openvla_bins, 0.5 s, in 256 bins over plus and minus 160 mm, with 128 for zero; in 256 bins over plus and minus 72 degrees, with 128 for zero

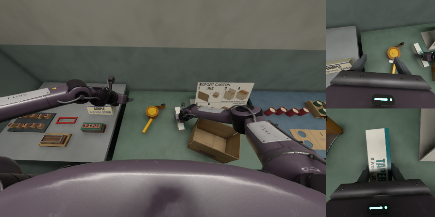R 140 81 923, -3 18 98, 100 -7 5, 55. L -232 -65 664, 17 -7 98, 96 24 -15, 81. Base. Camera 846, 0 -54 -84

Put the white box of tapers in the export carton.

130 98 73 128 123 120 120 128 128 128 128 128 128 187 128 128 128
